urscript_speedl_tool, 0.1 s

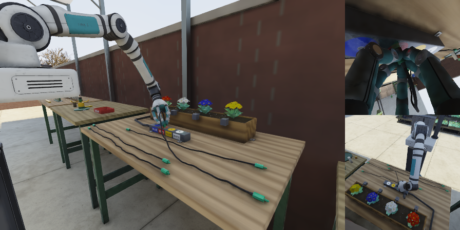R -55 252 900, 27 77 -57, 32 -63 -70, 10, tips 0 -14 143, 11 -4 149, 7 10 145, -9 11 145, -14 -4 149. Base. Camera 1119, -1 22 97, 100 3 0

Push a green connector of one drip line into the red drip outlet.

speedl(in_tool([0.000, 0.000, 0.000, 0.00, 0.00, 0.00]), a=5)
rq_move(255)
set_thumb([0.000, -0.004, 0.012])
set_index([0.017, -0.005, 0.015])
set_middle([0.007, 0.013, 0.016])
set_ring([-0.009, 0.009, 0.018])
set_little([-0.020, -0.011, 0.017])
set_base([0.000, 0.000, 0.00])
